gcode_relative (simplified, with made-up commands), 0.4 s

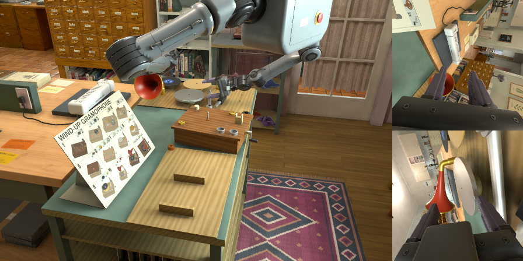R 549 -222 95, 84 48 -26, -22 -13 -97, 78. L 506 256 344, 88 2 -47, 47 -7 88, 43. Base. Camera -601 1069 798, 60 -63 -49, -73 -69 -1

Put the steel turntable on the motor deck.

T1 G91 G1 X18.2 Y10.1 Z-12.4
